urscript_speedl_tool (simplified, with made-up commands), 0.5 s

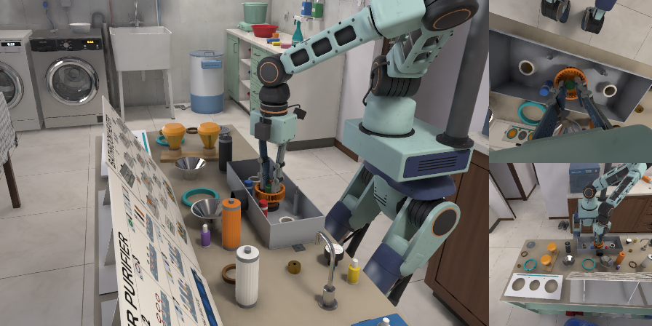R 73 468 924, 0 100 0, 76 0 -65, 21. Base. Camera 1361, 1 41 91, 100 -2 0

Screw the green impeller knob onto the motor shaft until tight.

speedl(in_tool([0.001, 0.000, -0.001, 0.00, 0.00, -0.24]), a=5)
rq_move(188)
set_base([0.000, 0.000, 0.000])
